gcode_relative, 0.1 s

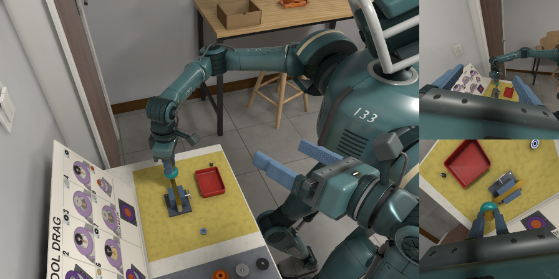R 512 -180 104, 0 1 -100, 42 91 1, 22. L 368 173 461, 42 -90 -11, -86 -35 -38, 110. Base. Camera 577 486 841, -19 -69 -69, -96 29 -2

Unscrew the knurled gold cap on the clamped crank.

T1 G91 G1 X-1.1 Y0.3 Z0.1 A0.0 B-0.1 C12.2 S0.0
